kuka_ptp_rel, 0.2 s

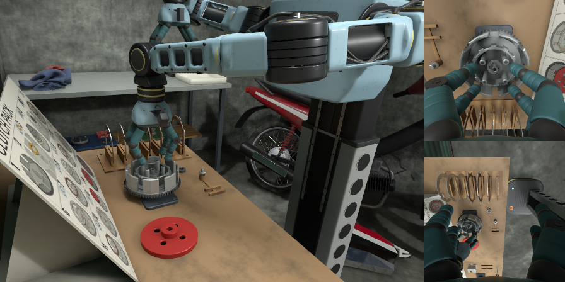R joints 113 72 -87 128 -68 105 59, 349 -252 300, 0 0 -100, -100 0 0, 112, tips 19 -66 131, 19 66 131, -19 66 131, -19 -66 131. L joints 85 2 -96 70 -93 82 66, 484 -54 94, 0 -1 -100, 100 -4 0, 43, tips 19 28 131, 19 -30 131, -19 -30 131, -19 29 131. Torso joints 705. Base. Camera 689 562 391, -47 -80 -37, -87 49 6

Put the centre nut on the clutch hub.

R: PTP_REL {A1 -0.02, A2 -0.01, A3 -0.02, A4 -0.05, A5 -0.03, A6 -0.01, A7 -0.05}
L: PTP_REL {A1 0.49, A2 0.07, A3 0.03, A4 3.00, A5 0.07, A6 0.25, A7 -12.21}
L: GRIP(26.2)
L: SET_thumb({thumb_x 0.0, thumb_y -1.3, thumb_z 0.1})
L: SET_index({index_x 0.0, index_y 0.9, index_z 0.1})
L: SET_middle({middle_x 0.0, middle_y 1.0, middle_z 0.1})
L: SET_ring({ring_x 0.0, ring_y -1.0, ring_z -0.3})
